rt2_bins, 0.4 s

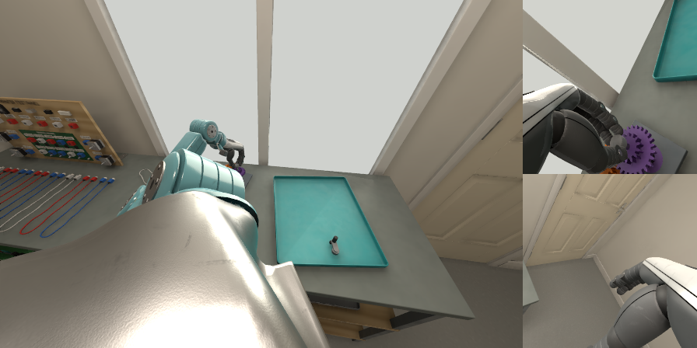R 459 -111 506, 0 0 -100, 100 0 0, 96, tips 15 -12 123, 21 106 124, 4 106 125. L 180 667 115, 0 0 -100, -85 -52 0, 11, tips 15 -33 124, 24 -60 126, 6 -58 125. Base. Head 71 42. Camera 93 79 578, 24 71 -66, 95 -32 0

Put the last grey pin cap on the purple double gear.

0 128 128 128 128 128 128 0 128 128 128 128 128 128 128 128 128 129 129 122 128 128 128 255 128 128 128 128 128 128 128 128 128 128 128 128 128 128
